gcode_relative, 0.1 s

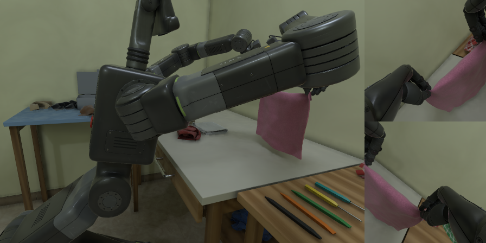R 619 -100 1072, 15 3 -99, 97 17 15, 0, tips 15 41 124, 23 52 126, 2 49 126, -12 47 121, -28 49 110. L 618 107 1069, 16 -3 -99, -97 17 -16, 0, tips 14 -38 124, 22 -49 125, 4 -51 125, -12 -47 121, -28 -49 109. Base. Camera 22 -654 1139, 27 93 -26, 96 -27 4

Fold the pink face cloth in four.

T1 G91 G1 X-0.7 Y0.1 Z6.4 A0.1 B-0.5 C0.0 S0.0
T2 G91 G1 X-0.8 Y-0.1 Z6.4 A-0.2 B-0.1 C0.0 S0.0
